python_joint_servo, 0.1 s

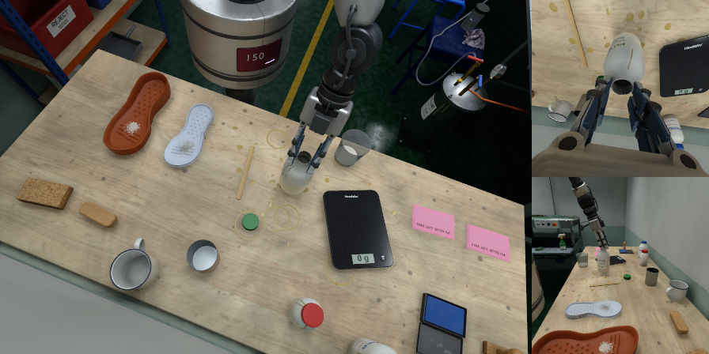R joints -1 37 110 -40 25 86, 540 -60 1096, 23 -27 -94, 77 64 1, 36. Torso joints 245. Camera 746 -308 1650, -32 24 -92, 41 91 9
arm.servo_j([-0.017, 0.641, 1.923, -0.695, 0.434, 1.509])
arm.gripper.move(0.036)
torso.move(0.245)

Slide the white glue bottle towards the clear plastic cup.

arm.servo_j([-0.030, 0.625, 2.015, -0.786, 0.405, 1.678])
arm.gripper.move(0.026)
